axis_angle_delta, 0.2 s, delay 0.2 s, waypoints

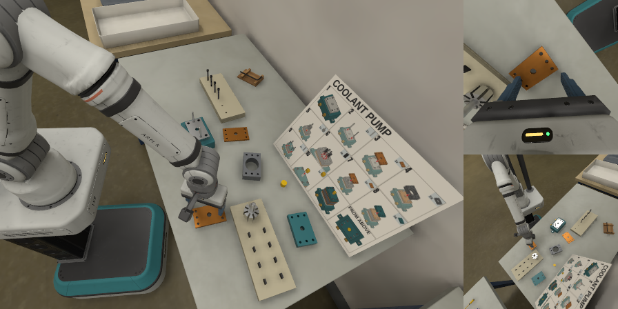R 508 -93 28, 1 0 -100, -92 38 -1, 82. Base. Camera 526 -362 693, 9 56 -83, 100 -8 5

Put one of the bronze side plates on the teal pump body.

position: 0.3 -0.5 0.0; rotation: 0.00 0.00 -1.00 17.0; gripper: 8.0
base: 0.0 0.0 0.0
